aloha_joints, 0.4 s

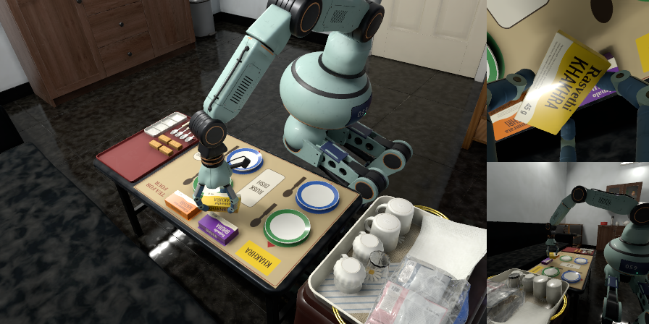R joints 92 65 72 20 44 -49, -64 -620 514, 0 -1 -100, 54 -84 1, 70, tips 0 -47 147, 35 21 146, -35 21 146. Torso joints 23. Base. Camera 533 -1086 1240, -57 55 -62, 74 67 -8
[1.609, 1.143, 1.255, 0.350, 0.776, -0.860, 0.49, 0.000, -0.047, 0.147, 0.035, 0.021, 0.146, -0.035, 0.021, 0.146, 0.023, 0.000, 0.000, 0.000]

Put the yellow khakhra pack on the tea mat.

[1.435, 1.196, 1.060, 0.321, 0.867, -0.248, 0.38, 0.000, -0.038, 0.145, 0.033, 0.015, 0.145, -0.033, 0.015, 0.145, 0.023, 0.000, 0.000, 0.000]
